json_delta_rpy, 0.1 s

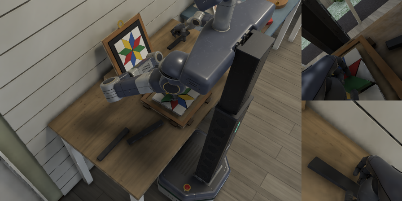R 445 -389 16, 0 0 -100, 100 -4 0, 22, tips 17 22 107, 16 73 108, 6 44 74, -10 40 66, -22 39 59. L 207 49 37, -1 4 -100, 100 0 -1, 20, tips 17 -22 107, 17 -70 108, 6 -45 64, -10 -42 58, -22 -41 53. Base. Camera -289 823 1243, 37 -47 -80, -78 -62 0

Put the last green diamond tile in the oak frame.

{"right": {"position": {"x": -0.1, "y": 0.2, "z": -1.9}, "grip": 0.21, "thumb": {"thumb_x": -0.6, "thumb_y": -1.5, "thumb_z": -0.1}, "middle": {"middle_x": 0.0, "middle_y": -1.0, "middle_z": 0.6}}, "left": {"position": {"x": -0.2, "y": -0.4, "z": -1.9}, "rotation": {"roll": 0.2, "pitch": 0.0, "yaw": 0.0}, "grip": 0.05}}
